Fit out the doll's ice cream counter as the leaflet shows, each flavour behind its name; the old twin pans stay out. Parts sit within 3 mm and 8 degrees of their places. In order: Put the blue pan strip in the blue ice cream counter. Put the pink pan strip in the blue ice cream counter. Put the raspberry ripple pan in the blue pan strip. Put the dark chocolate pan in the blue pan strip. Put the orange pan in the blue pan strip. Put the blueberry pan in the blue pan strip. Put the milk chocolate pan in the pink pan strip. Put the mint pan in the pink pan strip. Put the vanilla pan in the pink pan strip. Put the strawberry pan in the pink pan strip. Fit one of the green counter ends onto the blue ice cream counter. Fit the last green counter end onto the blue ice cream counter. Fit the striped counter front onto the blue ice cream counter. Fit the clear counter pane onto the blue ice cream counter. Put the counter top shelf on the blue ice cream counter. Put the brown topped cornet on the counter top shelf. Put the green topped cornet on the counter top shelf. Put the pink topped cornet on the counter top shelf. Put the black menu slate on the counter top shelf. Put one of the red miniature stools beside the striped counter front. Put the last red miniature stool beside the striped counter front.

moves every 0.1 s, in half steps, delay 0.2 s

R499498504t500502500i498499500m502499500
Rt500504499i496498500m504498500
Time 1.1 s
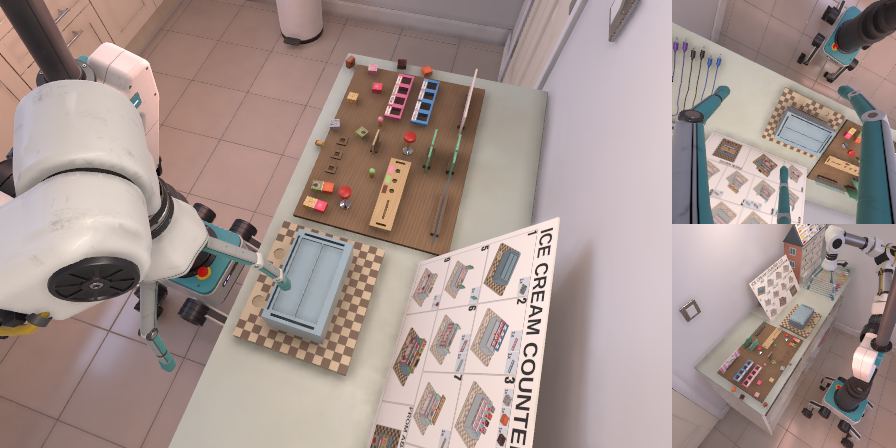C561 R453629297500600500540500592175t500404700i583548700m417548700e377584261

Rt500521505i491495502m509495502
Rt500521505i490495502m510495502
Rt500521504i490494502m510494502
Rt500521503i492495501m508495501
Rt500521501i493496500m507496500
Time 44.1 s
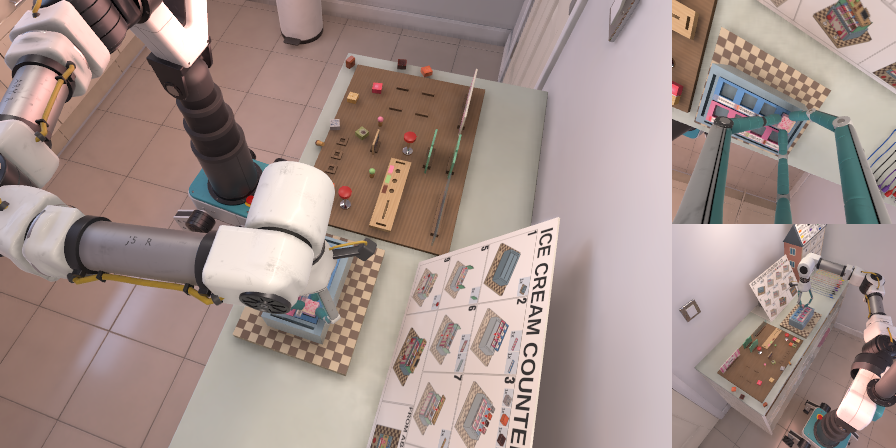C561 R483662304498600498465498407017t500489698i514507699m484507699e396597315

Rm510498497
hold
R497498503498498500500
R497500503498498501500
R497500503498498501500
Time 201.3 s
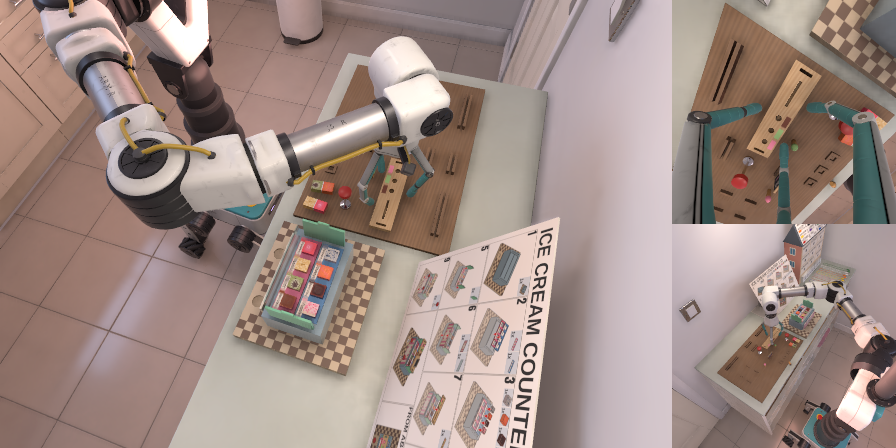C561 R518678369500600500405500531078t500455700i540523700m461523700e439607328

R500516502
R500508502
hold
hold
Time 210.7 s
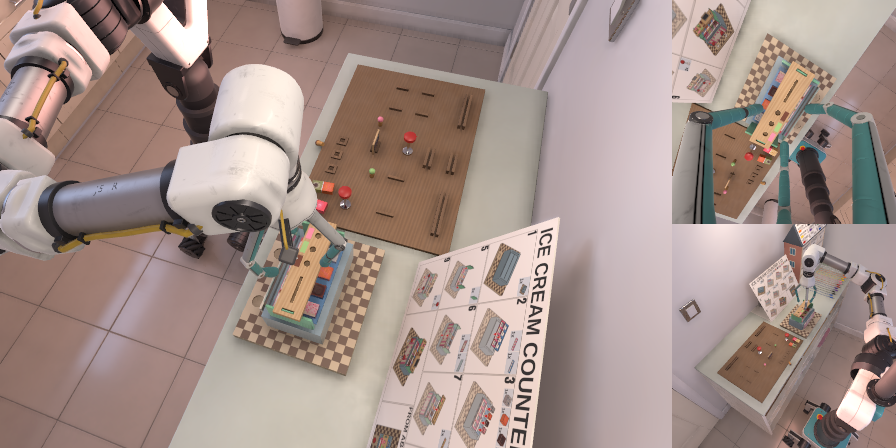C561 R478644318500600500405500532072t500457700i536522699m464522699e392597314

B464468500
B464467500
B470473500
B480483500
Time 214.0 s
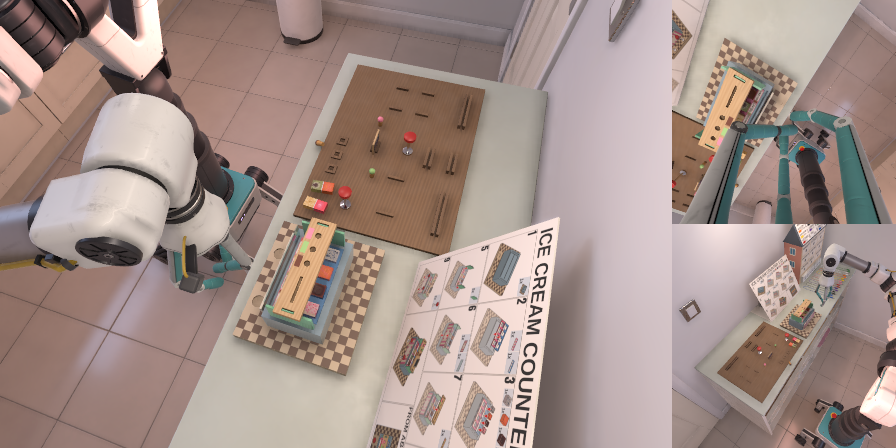C561 R454645312501600500404501529022t500517688i515509699m484509699e368598306

R507524600485446486500
R506526602483440486500
R505524600480436487500
R506524596478436489500
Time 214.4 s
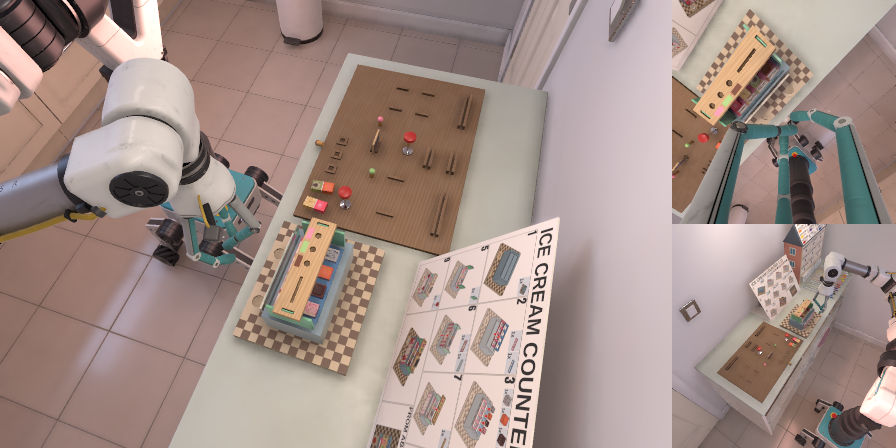C561 R455649324508600494401508506022t500517688i515509699m484509699e367599306

R507524592476434490500e512496501
R505524590474434490500
R503522589473434492500
R502524587471434493500
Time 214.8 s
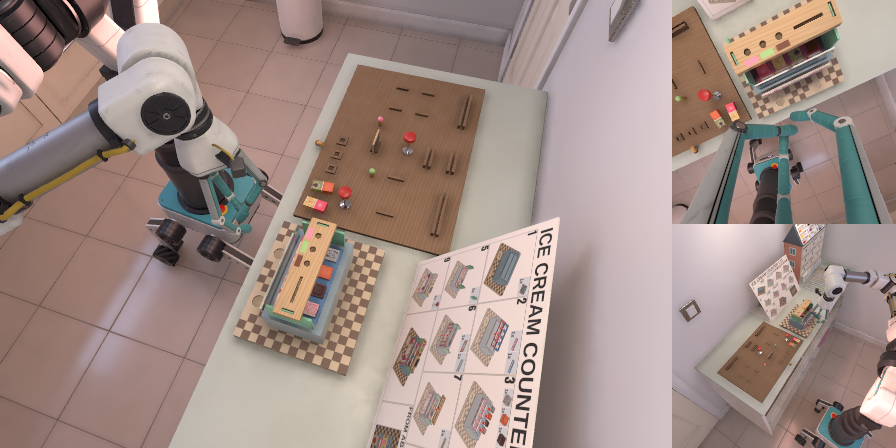C561 R457653340519597486407513466022t500517688i515509699m484509699e369599306

R504524585468434495500
R504522585464436496500
R504522585462436497500e571488513
R504522585459438498500
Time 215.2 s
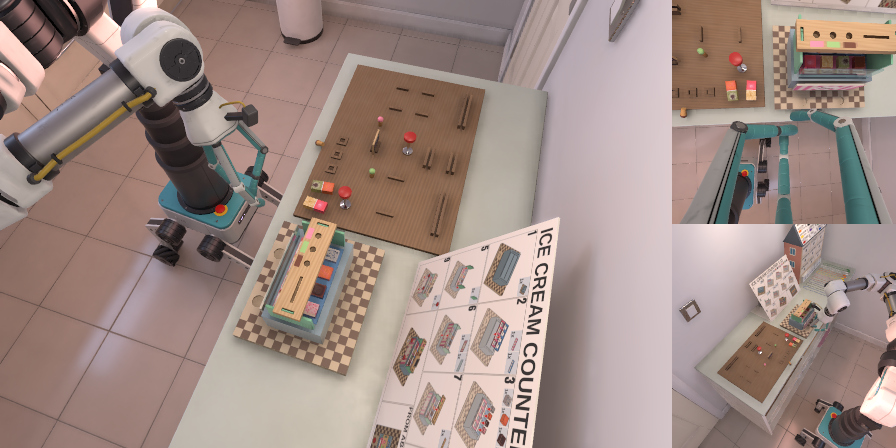C561 R459658355531593478429507430022t500517688i515509699m484509699e376598307

R505524583459440500500
R505524583456442502500
R505524583454442501500
R506526586452444503500e634478569
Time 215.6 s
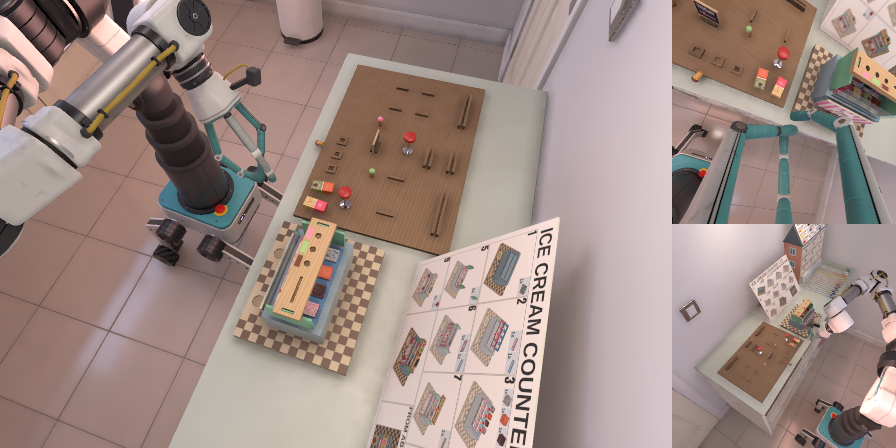C561 R461662370543585469464485408022t500517688i515509699m484509699e399595313

R506526588452446505500e642450596
R507528590451448507500e648420630
R509530591449450506500e644400664
R512532589449452508500e631408692
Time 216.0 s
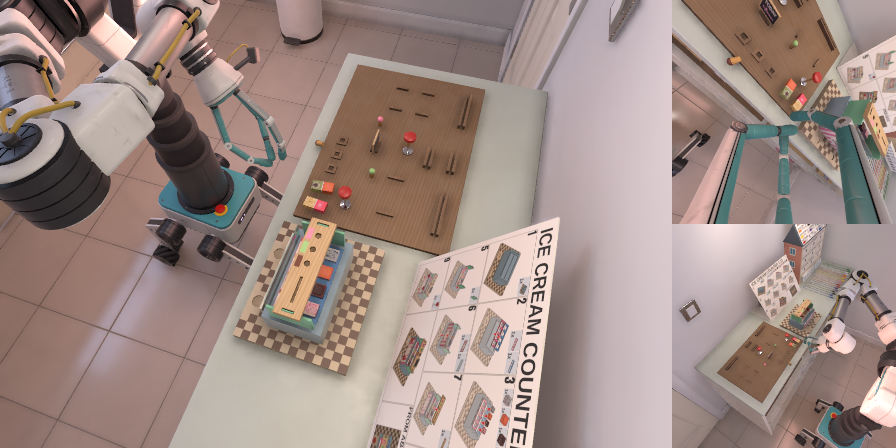C561 R463666384553576462497457410022t500517688i515509699m484509699e425587330

R514534590449456508500e614426710
R517540591450460511500e592448719
R524546588453464509500e571476704
R530546571459470509500
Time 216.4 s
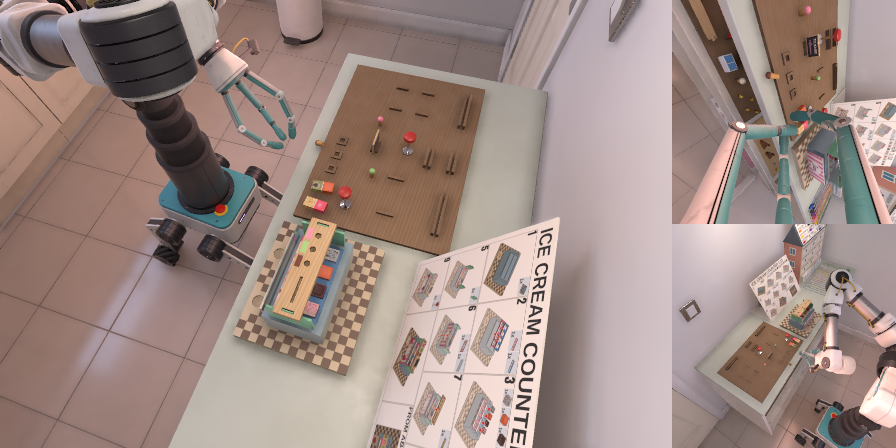C561 R466672400562566456523432430022t500517688i515509699m484509699e448573367

R533544551468476507500
R531536524478484505500
R525528506487490503500
R515516497
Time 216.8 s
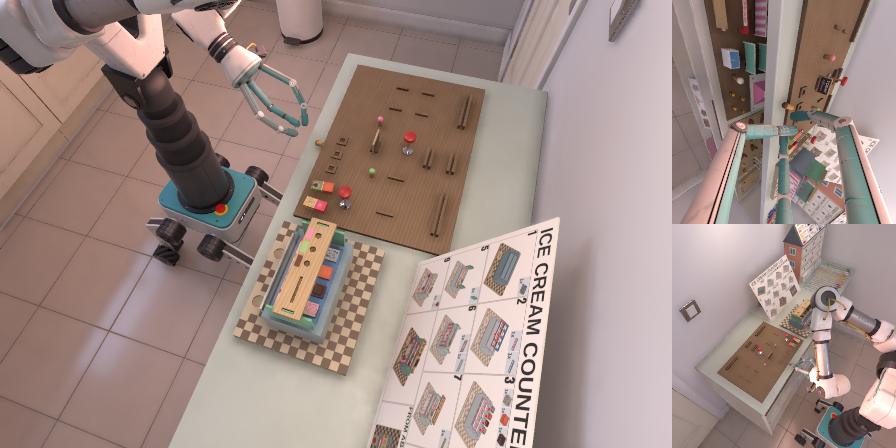C561 R472679411566558452537419454022t500517688i515509699m484509699e455576391

hold
hold
hold
hold
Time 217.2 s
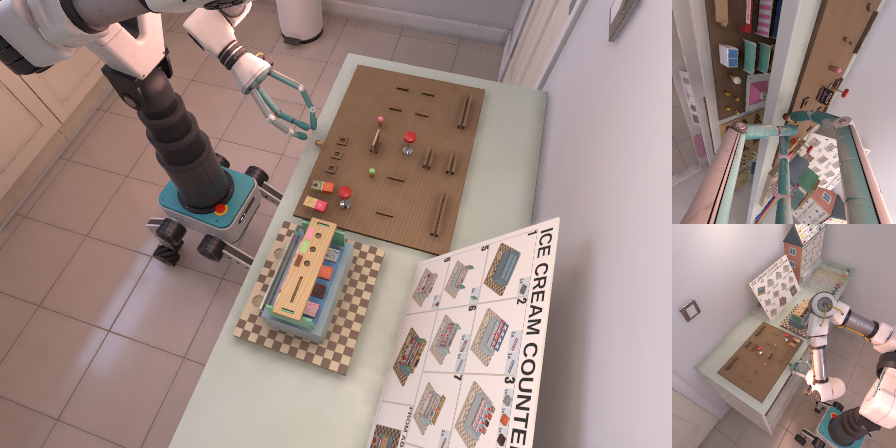C561 R475682411567556452539418458022t500517688i515509699m484509699e455577391

hold
R505502497
R512508495
R519514488
R522516487
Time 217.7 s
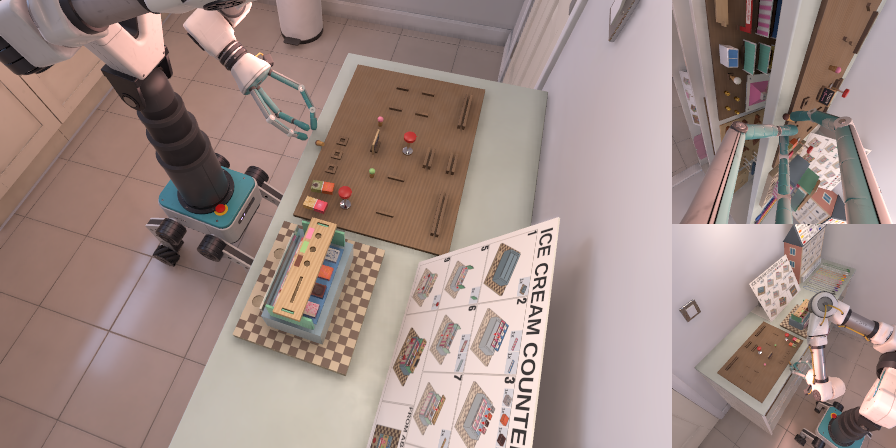C561 R476683410567557452539418458022t500517688i515509699m484509699e455577391

R519514488
R514510493
hold
hold
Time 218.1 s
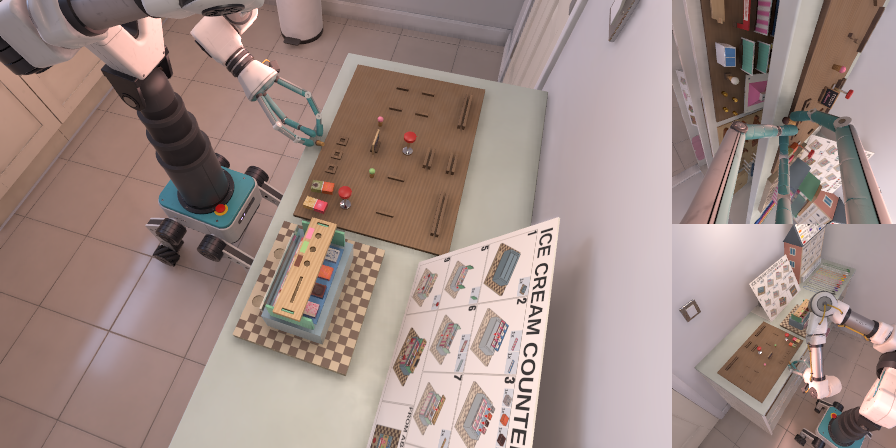C561 R479685408567557452539418458022t500517688i515509699m484509699e455578389

hold
hold
hold
R498500501
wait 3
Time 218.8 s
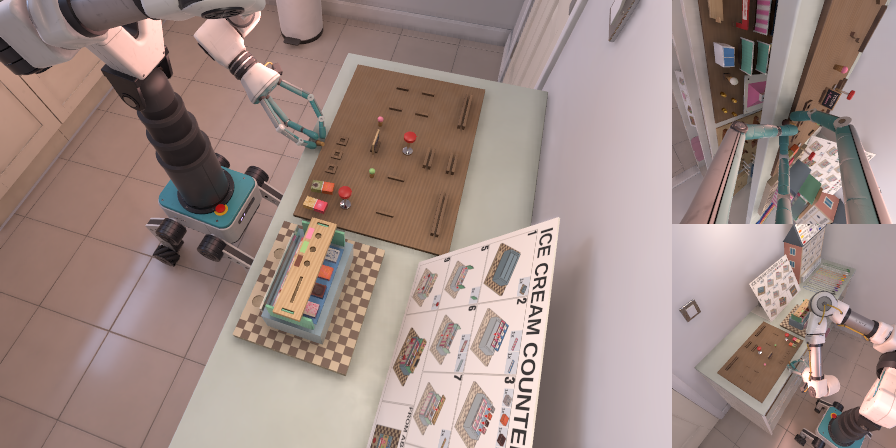C561 R480686407567557452539418458022t500517688i515509699m484509699e456578389

Ri498499501m502499501
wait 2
Ri498499500m502499500
Ri498499500
Ri498499500m502499500
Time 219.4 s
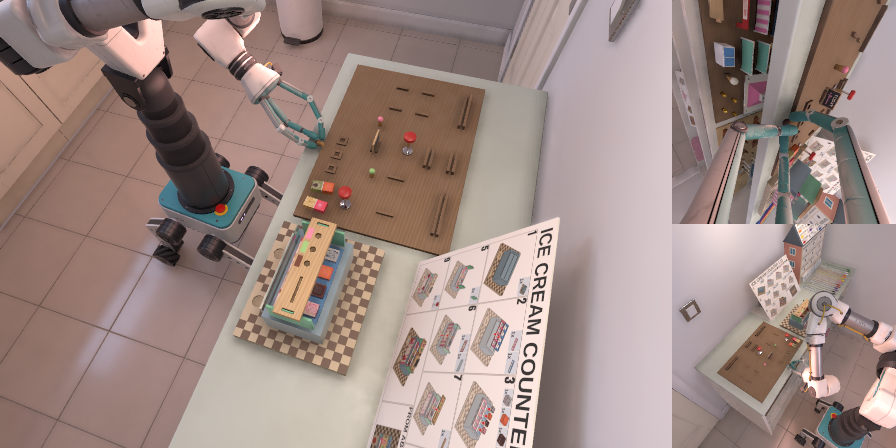C561 R480686407567557452539418458019t500517688i513508700m487508700e456578389

Ri497499500m502499500
Ri497498500m502499500
Rm502499500
Ri497498499
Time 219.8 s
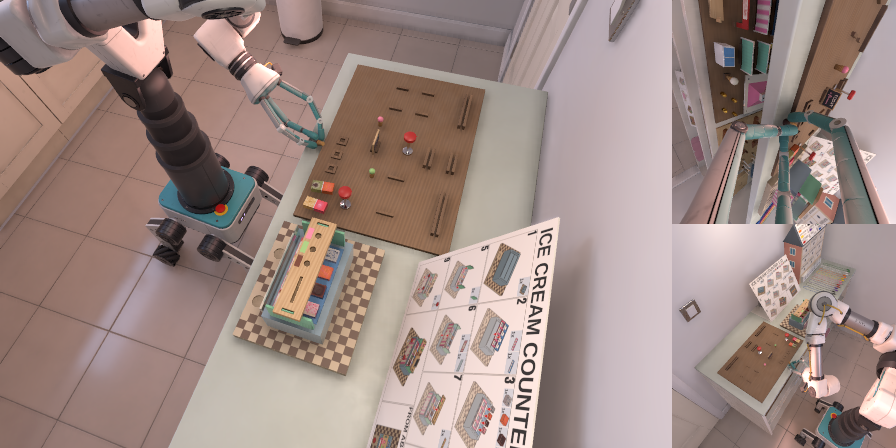C561 R480686407567557452539418458016t500517688i511506701m488507700e456578389

Ri495498498m502499500
Rm503499500
hold
Rm504499499
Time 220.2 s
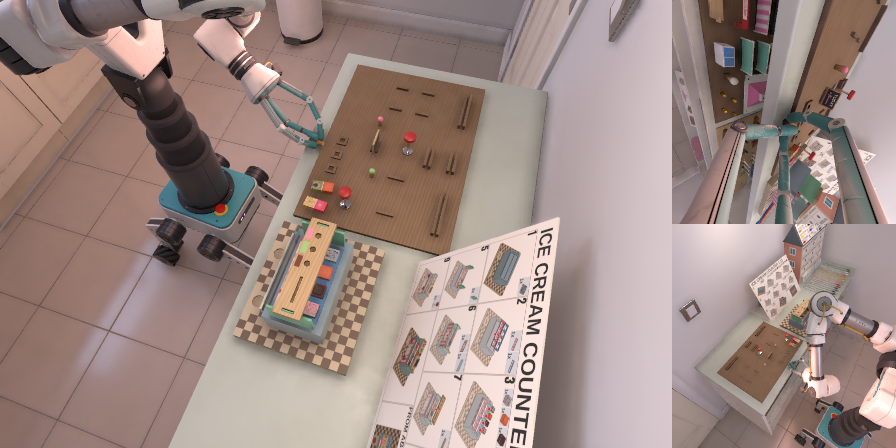C561 R480686407567557452539418458015t500517688i510506700m488507701e456578389

R500490502i496499499m505499498
R500482500504500499500
R500472500517502498500
R502468500532504497500i498498500m502498500
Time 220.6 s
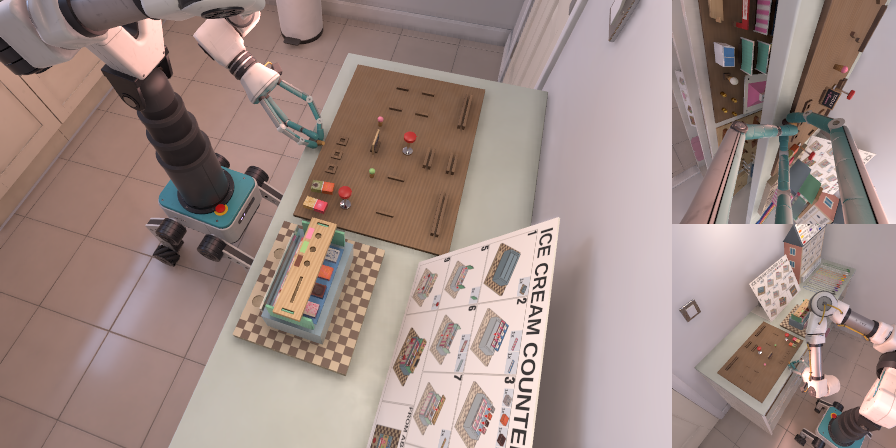C561 R480686407567557452539418458014t500517688i509505700m489506700e455578389

R506466501544506496500m501498500
R508468502551508494500m502498500
R512470503555510495500
R513474505559510495500
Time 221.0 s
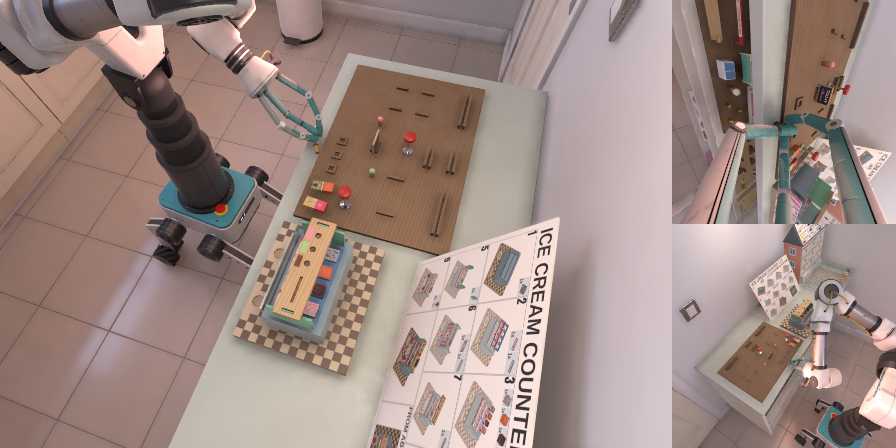C561 R481681408567565465535430439008t500517688i506503700m493504699e449571372

R515476506563512496500
R515478506566512499500e412518360
R518482504569514502500e402526361
R519482505569514504500
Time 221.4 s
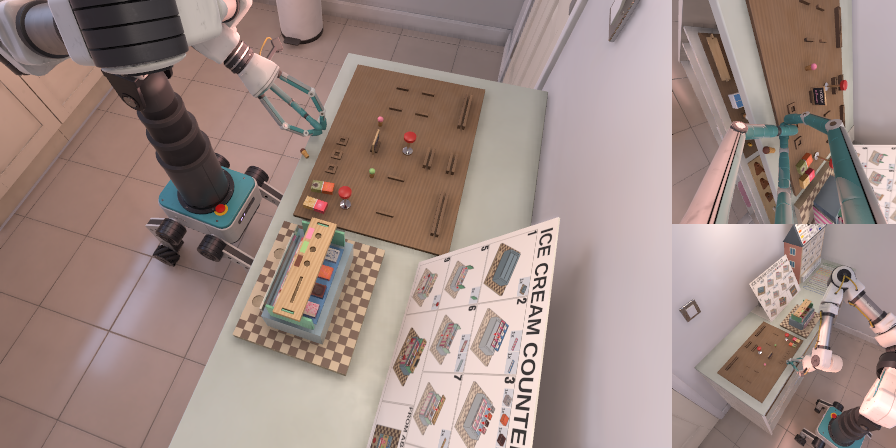C561 R483678409567572482529452417008t500517688i506503700m494503699e440571354

R519486505570514507500
R519486507570514507500
R519488507571514511500e399560408
R519490507571514513500e407558424
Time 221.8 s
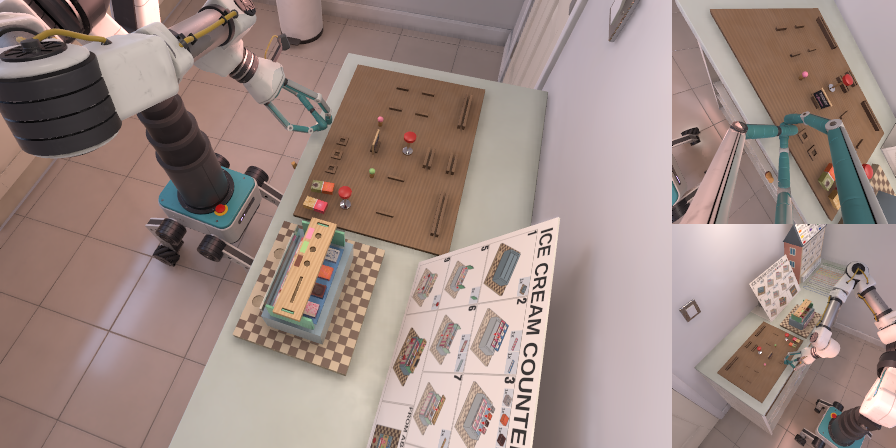C561 R486675412564576508522492403008t500517688i506503700m494503699e424576332

R523490508570514515500e418550437
R521494507568514516500
R523496508566512518500
R522496509563510519500
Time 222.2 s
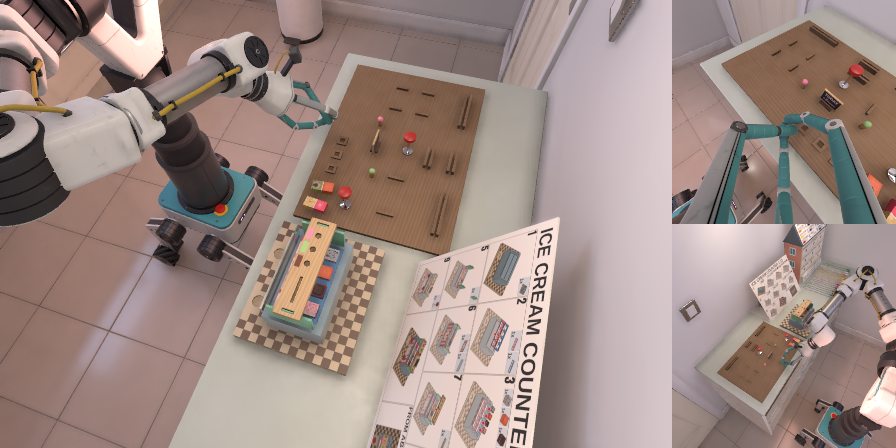C561 R490674414560571537510539409008t500517688i506503700m494503699e405588317

R522498509557510518500
R524500510552510516500
R520504509546508515500
R517510508539506516500
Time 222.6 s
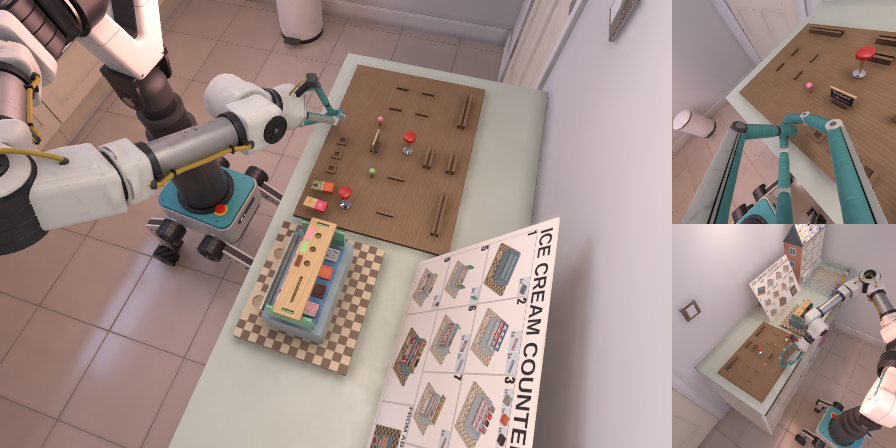C561 R493673417555563555499566425008t500517688i506503700m494503699e401594314

R511514507538504515500
R508518508536504515500
R505522505530502511500
R501522504523502508500
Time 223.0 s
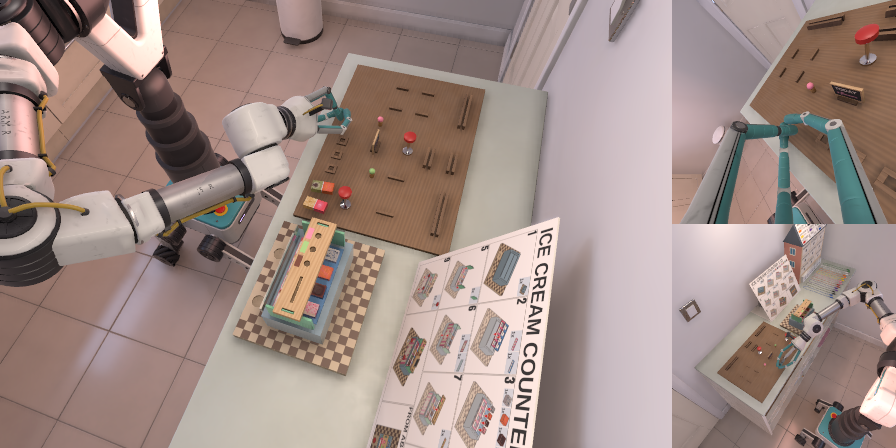C561 R496675418551552568488583446008t500517688i506503700m494503699e395616311

R499514504
hold
R499500504502500500500
hold
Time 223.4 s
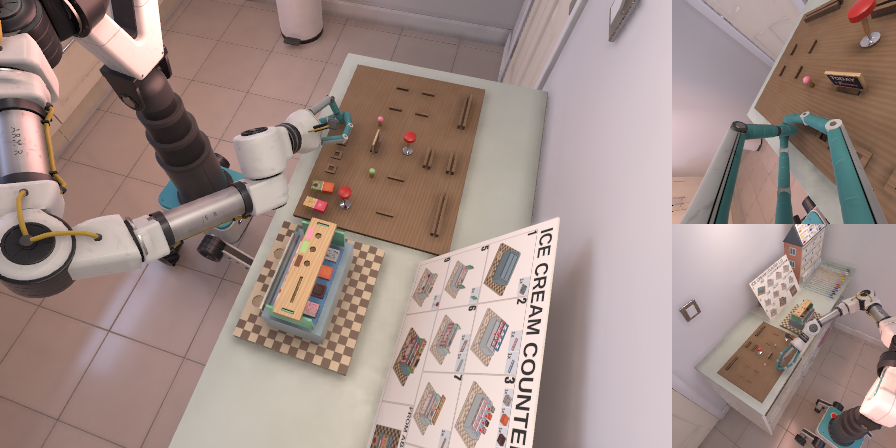C561 R496678419550547573485588454008t500517688i506503700m494503699e392626312

hold
hold
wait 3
B496500500
B486500500
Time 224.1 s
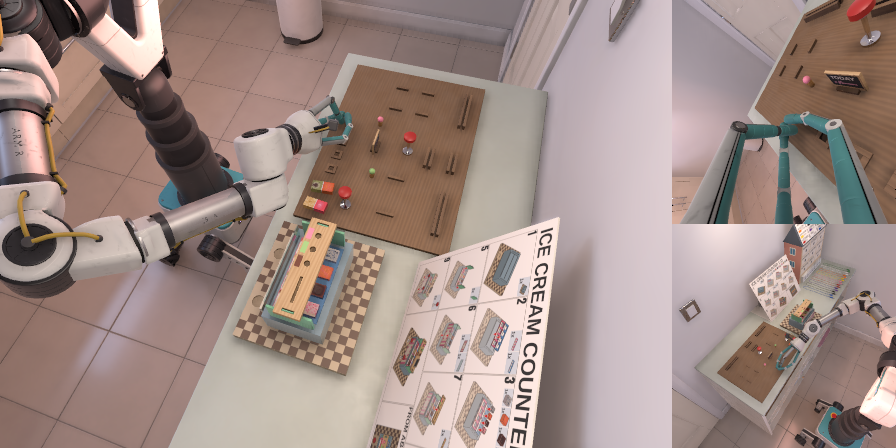C561 R496678419549547573484588455008t500517688i506503700m494503699e392627312

B471500500
B458500500
B448500500
B443500499
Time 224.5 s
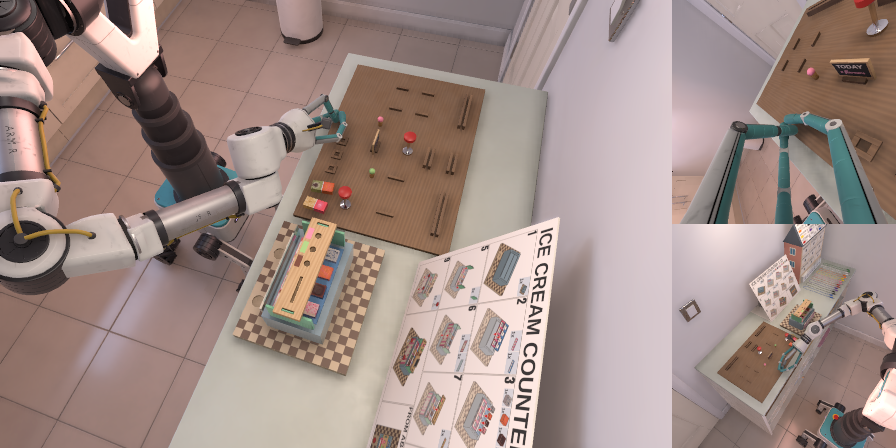C561 R491678421549547573484588455008t500517688i506503700m494503699e386627314

B443501499
B448501499
B457501500
B469500500
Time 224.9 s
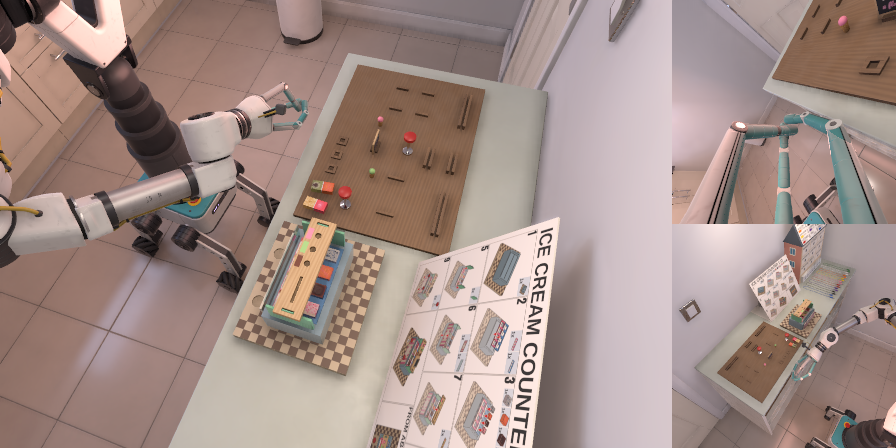C561 R466677431550547573484588455008t500517688i506503700m494503699e359627326

B484500500
hold
hold
hold
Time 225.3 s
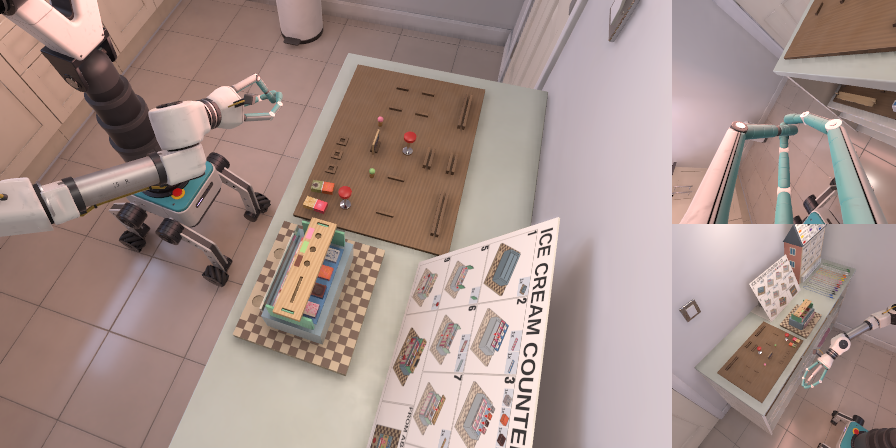C561 R456677436550547573485588455008t500517688i506503700m494503699e352627329

hold
hold
hold
hold
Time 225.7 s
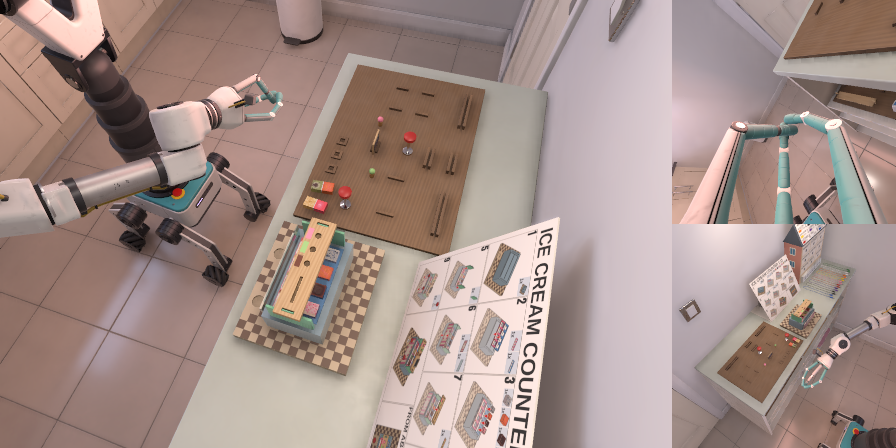C561 R457678436550547573484588455008t500517688i506503700m494503699e352627329

R499504504e494518501
R499514504e492534500
R499528504e494550499
R500536502e495560497
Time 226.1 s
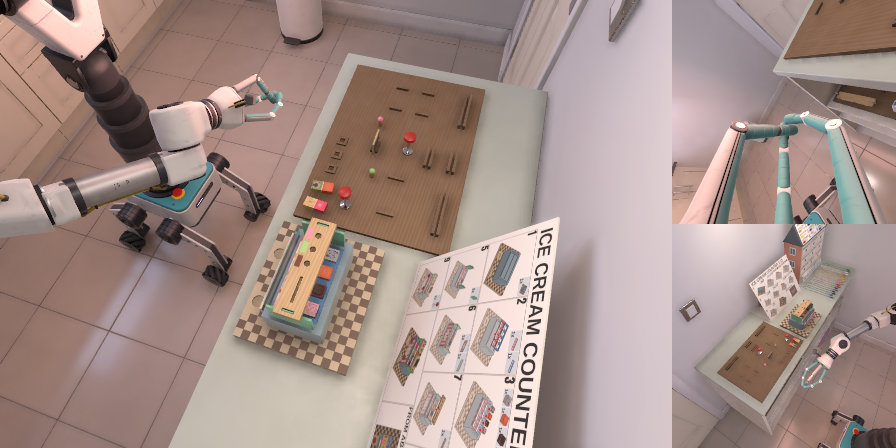C561 R457678436550547573484588455008t500517688i506503700m494503699e352627329

R500546502e495570495
R500554502e497576495
R500564502500500502500e497584495
R499564504e499580496
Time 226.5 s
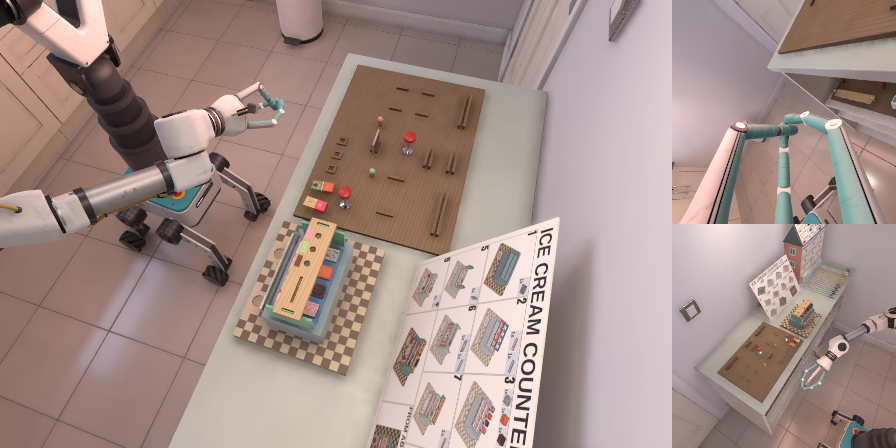C561 R457684436550547573484588455008t500517688i506503700m494503699e352636329

R499554504e499570494
R499546504500500500500e500562492
R499544504e500560492
R498546501e500560492
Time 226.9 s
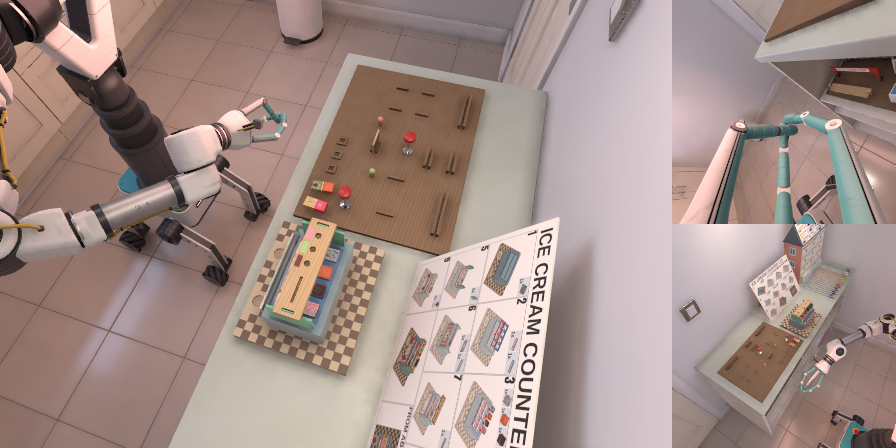C561 R457696436549547573483588455008t500517688i506503700m494503699e352650328

R500548502e500562492
R499546504e502562490
R499546504e504562491
R499548504502500500500e504564491
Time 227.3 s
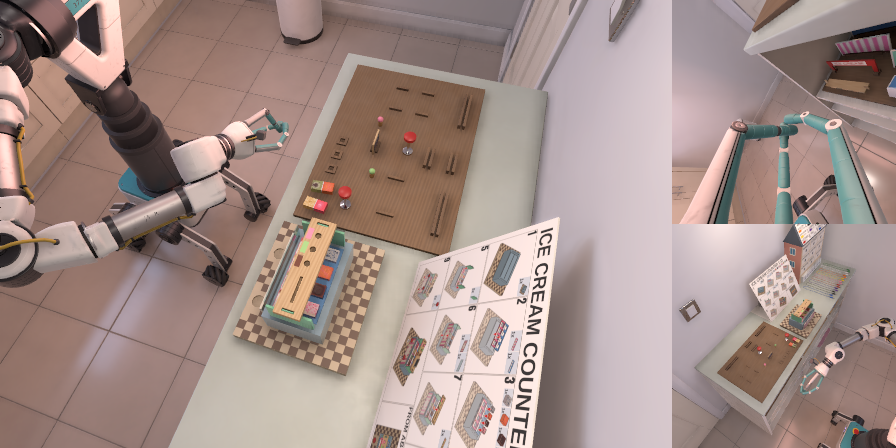C561 R457704436549547573483588455008t500517688i506503700m494503699e353660326

R499548504e504564491
R499550504e504566491
R500548502e504564491
R498550501e504566491
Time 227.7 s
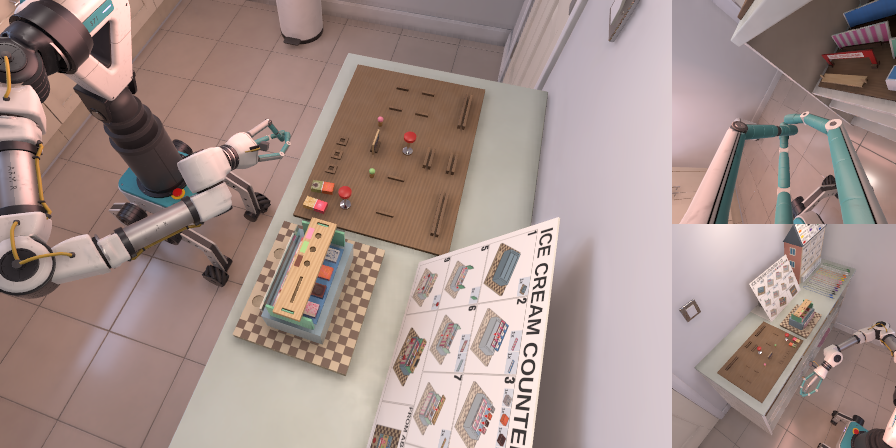C561 R457714436549547574483588456008t500517688i506503700m494503699e355673324

R497550503e504566491
R499548504e506566491
R499546504e506564491
R499544504e506564491
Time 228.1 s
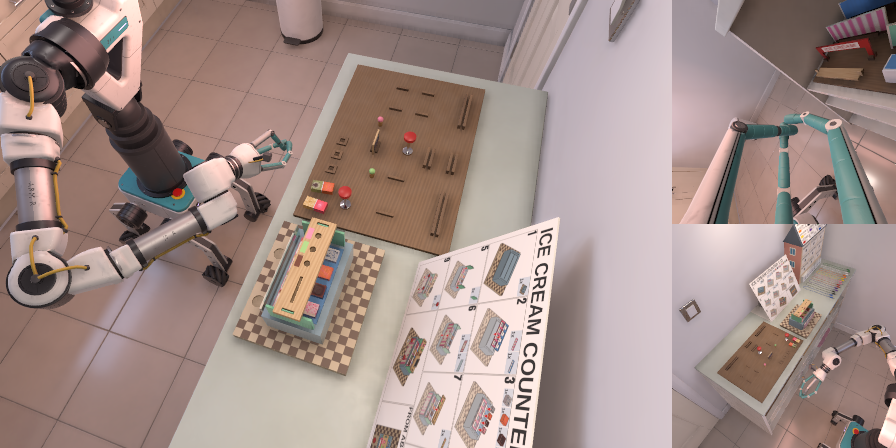C561 R457723436549546574483588456008t500517688i506503700m494503699e356681323

R499546504e506566491
R499546504e506568491
R499548504e504572493
R499544504498500500500e504570493
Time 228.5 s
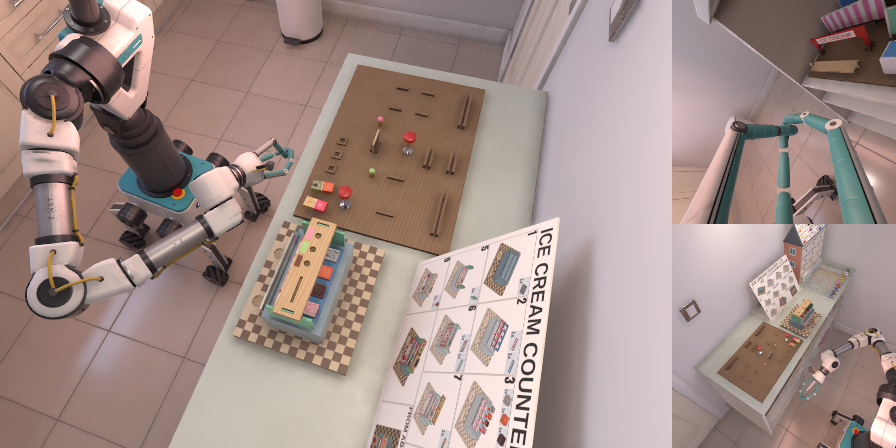C561 R457732436549546574483588456008t500517688i506503700m494503699e358695320

R497542503e503568495
R497540503e503568495
R497536503e503568495
R499526504e503564495
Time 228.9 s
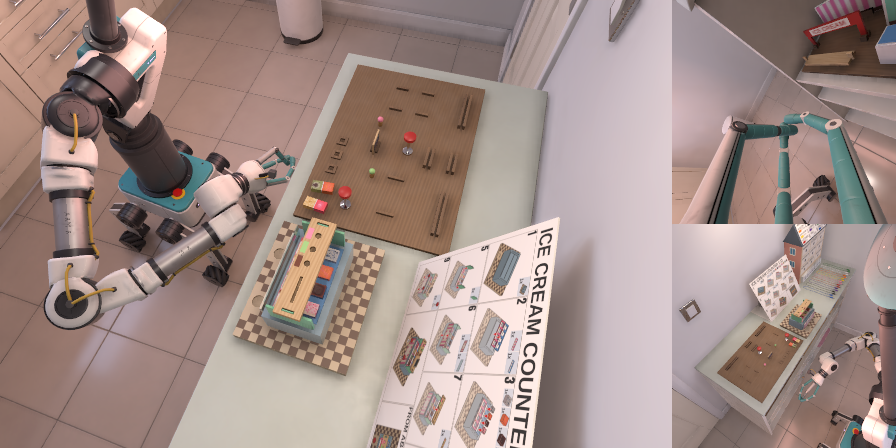C561 R457740436549547573483588455008t500517688i506503700m494503699e358704320

R499514504499500498500e498550500
Re495534503
R499498504
hold
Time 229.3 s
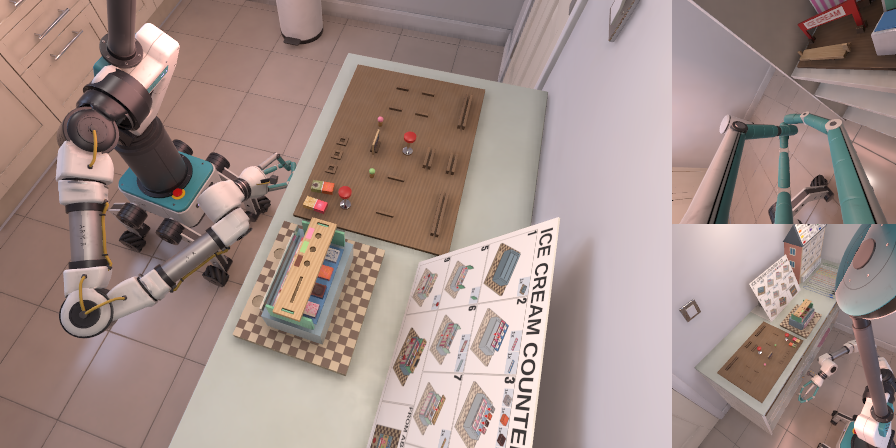C561 R457745436549547573483588455008t500517688i506503700m494503699e359715319

hold
hold
R493508496500500502500t500474512i501501500m498501500
R485518486501502504500t500469512i506504500m494504500
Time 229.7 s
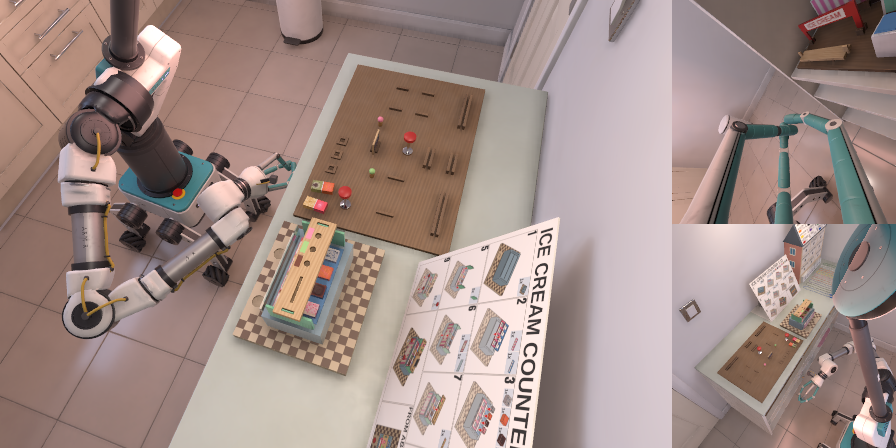C561 R457745436550547573484588455008t500517688i506503700m494503699e359717319

R471538466502506509500t500472508i509506500m490506500
R461556449503510515500t500483503
R454574435501514521500t500494500i504503500
R452582427502516525500
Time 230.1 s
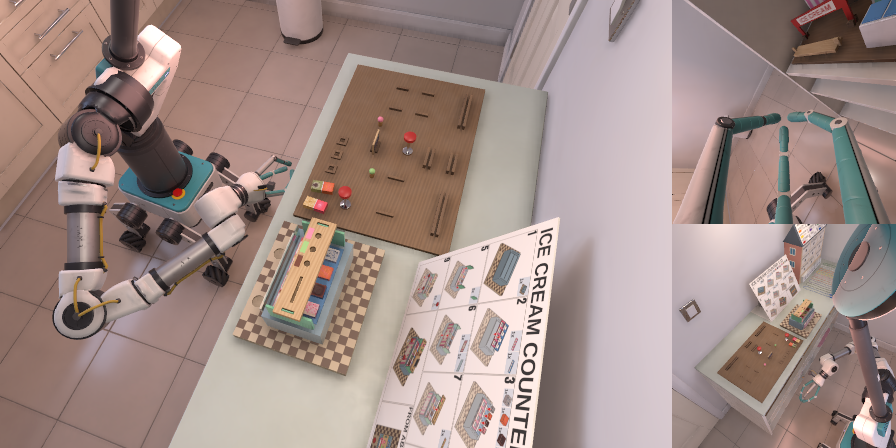C561 R454749432550548572480587456017t500486699i513507700m486508700e355716318

R453586423502520527500
R455586421503522530500
R457584424503524532500
R458584424503526532500
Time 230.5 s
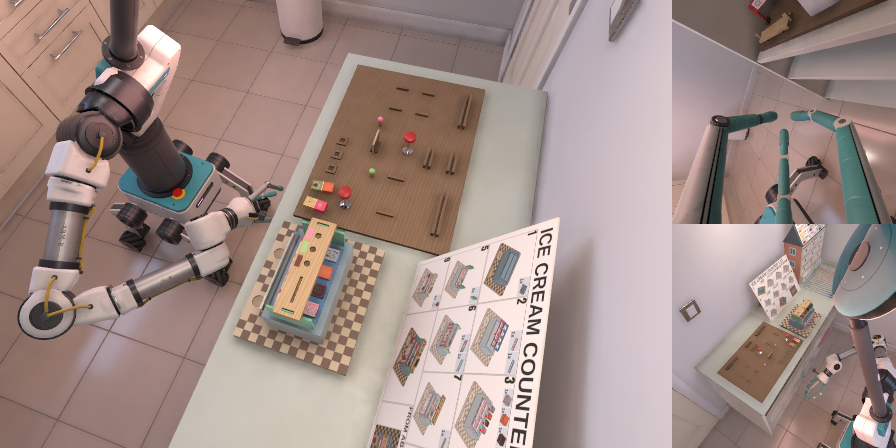C561 R444766416549555567460583461024t500482699i516509700m484509700e338708317

R460584427503528532500
R462584427502530533500
R464580428502532533500
R464580426503532532500
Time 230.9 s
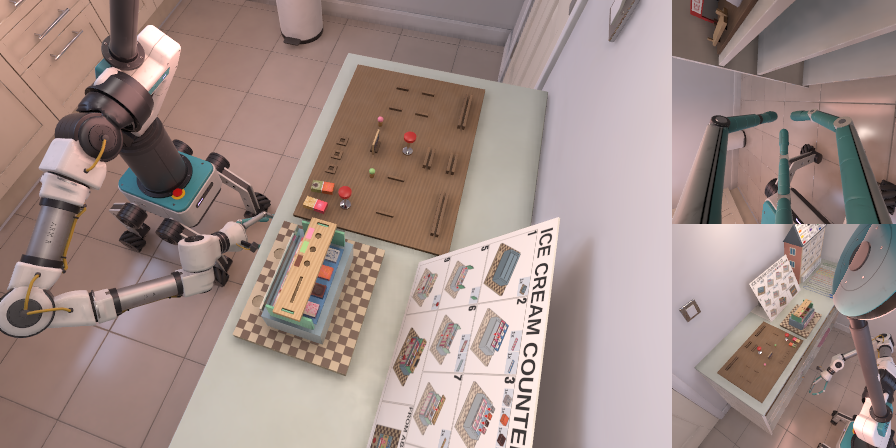C561 R437782402548563561439574471024t500482699i516509700m484509700e331703317

R464580428501534531500
R464580428501536531500
R466578428501536529500
R466580428501536529500
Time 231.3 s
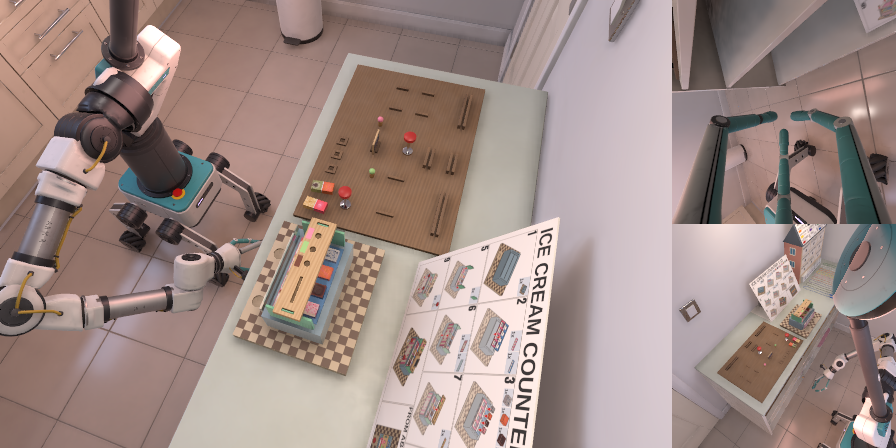C561 R432795390547570554423563485024t500482699i516509700m484509700e328700317

R468582427502538527500
R472582428500538527500
R476584428500540525500
R482586428501540523500e516526504
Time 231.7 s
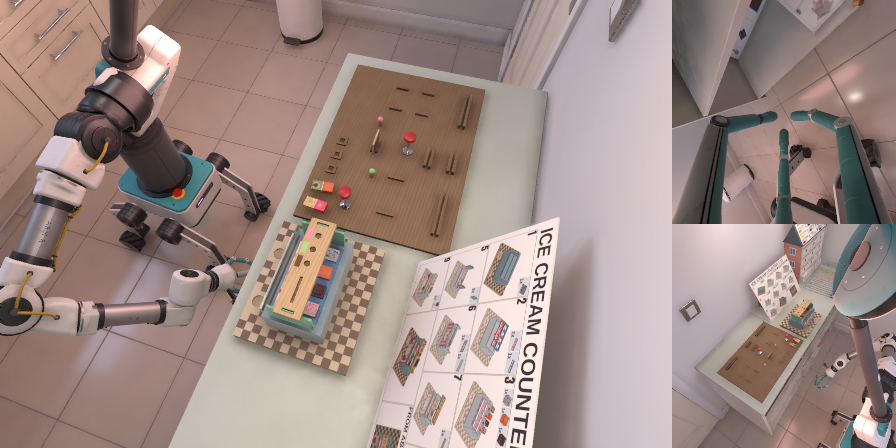C561 R425812375545578543412546507024t500482699i516509700m484509700e326701317

R489590427499538522500e519534505
R495590425499538520500e525542506
R503592427500538518500e528554511
R511594427498538518500e534560514
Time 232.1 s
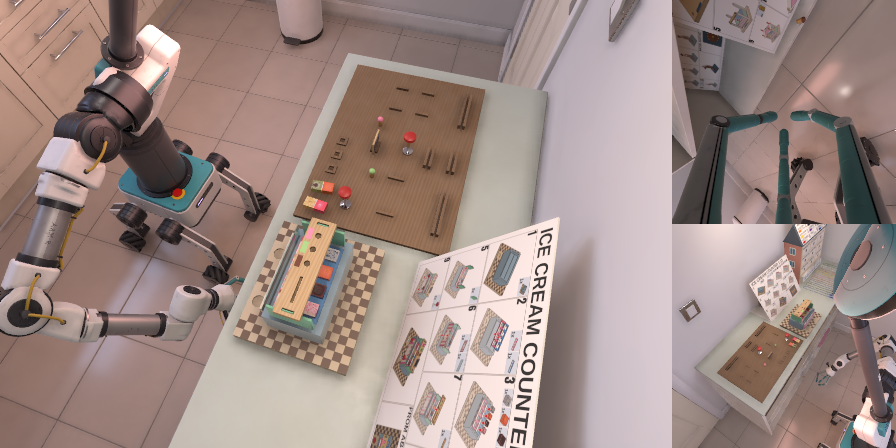C561 R423829361543584534410534528024t500482699i516509700m484509700e329706318

R525594430498536516500e541570518
R535596432497534514500e550576522
R546596435497530512500e559582527
R555590441498528510500
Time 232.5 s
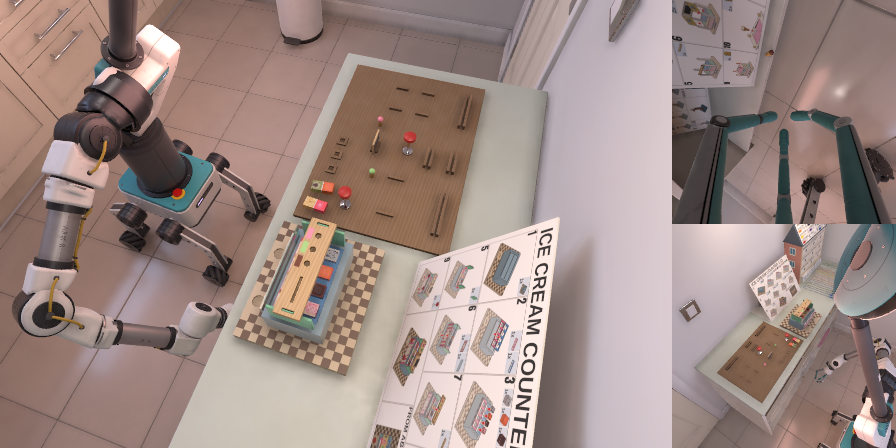C561 R425844349541588526415526546024t500482699i516509700m484509700e333713320

R559576452498522508500
R552560465497514505500
R541540477497508503500
R530528485
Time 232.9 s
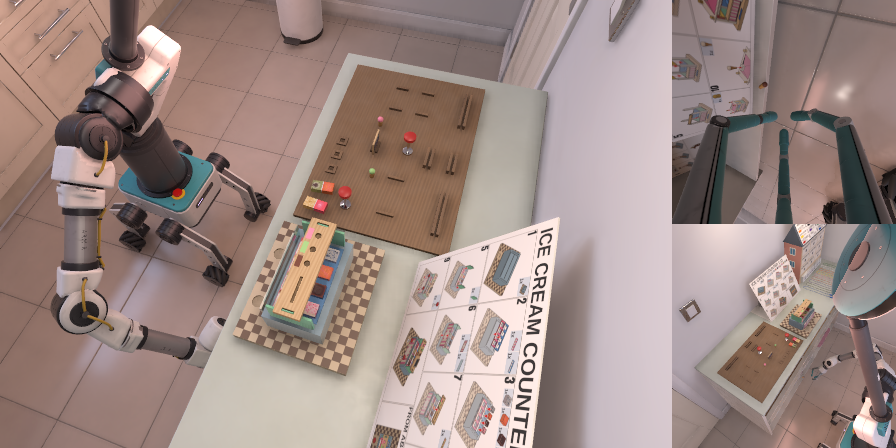C561 R435861338539590519422521559024t500482699i516509700m484509700e346730326

R516514492
hold
R500498498
hold
